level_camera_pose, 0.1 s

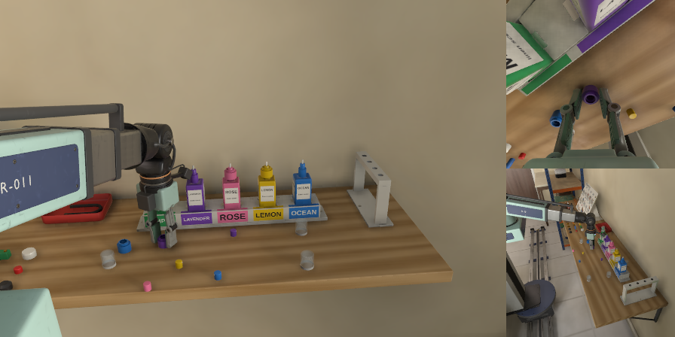R -213 509 792, 0 100 0, 88 0 -48, 30. Camera 530, -1 40 92, 100 3 0
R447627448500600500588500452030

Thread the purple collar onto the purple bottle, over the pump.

R447627448500600500588500452000
